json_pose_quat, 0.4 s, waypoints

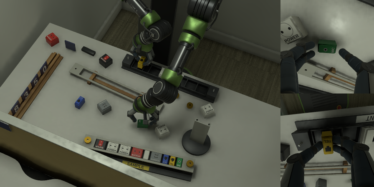R 224 -16 69, 2 1 -100, 11 99 2, 17, tips 0 -16 145, 12 18 146, -12 18 146. L 508 78 50, 0 0 -100, 26 -97 0, 53, tips 0 35 145, 12 -35 146, -12 -35 146. Base. Camera 1329 261 1543, -53 -13 -84, -30 95 4
{"right": {"position": [0.224, -0.016, 0.069], "rotation": [0.009, 0.058, 0.998, 0.008], "gripper": 0.017, "thumb": [0.000, -0.016, 0.145], "index": [0.012, 0.018, 0.146], "middle": [-0.012, 0.018, 0.146]}, "left": {"position": [0.508, 0.078, 0.050], "rotation": [0.002, 0.991, 0.132, -0.001], "gripper": 0.053, "thumb": [0.000, 0.035, 0.145], "index": [0.012, -0.035, 0.146], "middle": [-0.012, -0.035, 0.146]}, "base": [0.000, 0.000, 0.000]}

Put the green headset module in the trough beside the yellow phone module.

{"right": {"position": [0.223, -0.016, 0.043], "rotation": [0.009, 0.057, 0.998, 0.009], "gripper": 0.002, "thumb": [0.000, -0.002, 0.140], "index": [0.012, 0.005, 0.141], "middle": [-0.012, 0.005, 0.141]}, "left": {"position": [0.508, 0.078, 0.036], "rotation": [0.001, 0.991, 0.132, 0.000], "gripper": 0.052, "thumb": [0.000, 0.035, 0.146], "index": [0.012, -0.034, 0.147], "middle": [-0.012, -0.034, 0.147]}}
